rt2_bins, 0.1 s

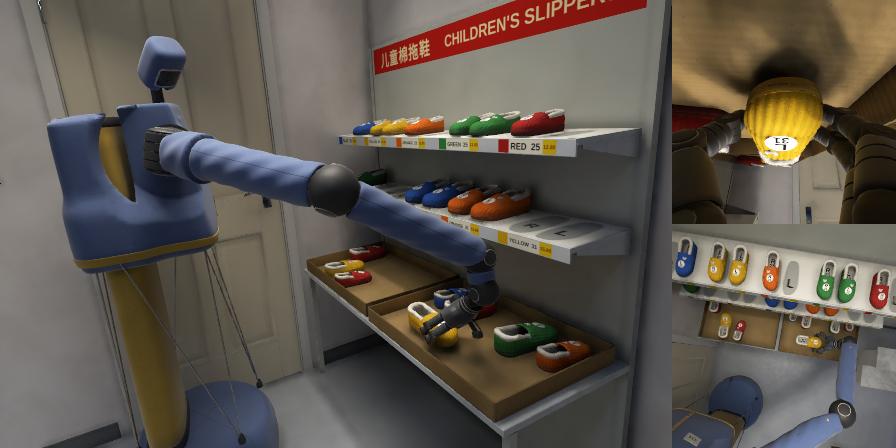R 779 -533 53, -9 66 -75, -99 -13 1, 79, tips 0 -54 176, 15 47 178, -15 48 178. Base. Camera 171 -1548 729, 27 93 -26, 95 -31 -9

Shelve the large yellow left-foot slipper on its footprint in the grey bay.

0 128 128 141 128 128 128 147 128 128 128 128 128 128 128 128 128 128 128 128
